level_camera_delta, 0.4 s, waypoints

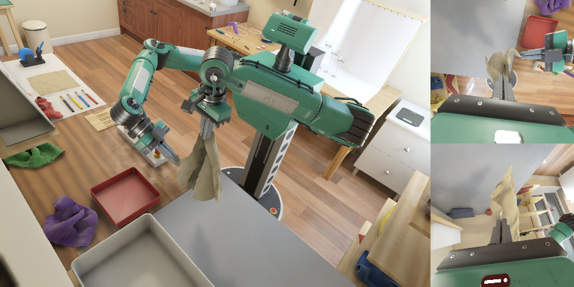R -44 625 593, 75 59 -28, 39 -5 92, 2. L 41 480 561, -1 100 5, -69 -4 73, 2. Base. Camera 1727, 10 67 74, 99 -14 0

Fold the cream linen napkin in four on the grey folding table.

R511491506508507513498 L521513486503469499498 B500500500
